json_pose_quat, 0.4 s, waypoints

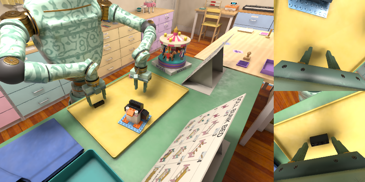R 364 -91 39, 0 1 -100, 10 100 1, 79. L 499 122 72, 0 -1 -100, -97 -23 1, 47. Base. Camera 963 -385 598, -55 56 -62, 72 69 -1
{"right": {"position": [0.364, -0.091, 0.039], "rotation": [0.002, -0.049, -0.999, -0.005], "gripper": 0.079}, "left": {"position": [0.499, 0.122, 0.072], "rotation": [0.004, 0.784, -0.621, 0.000], "gripper": 0.047}, "base": [0.000, 0.000, 0.000]}

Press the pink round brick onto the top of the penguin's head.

{"right": {"position": [0.364, -0.092, 0.024]}}
